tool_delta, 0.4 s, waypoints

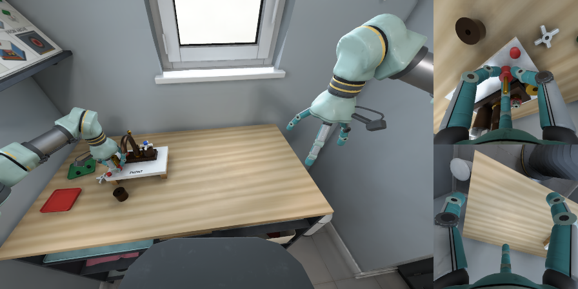R 277 306 333, 0 100 0, -100 0 -1, 142, tips 0 -82 147, 71 41 147, -71 41 147. L -428 537 426, 3 100 0, -100 3 0, 19, tips 0 18 146, 15 -9 146, -15 -9 146. Base. Camera 628, 0 69 72, 100 0 0

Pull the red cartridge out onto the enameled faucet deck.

R500500500 L500499504499500502507t500504500i504498500m496498500 B500500500
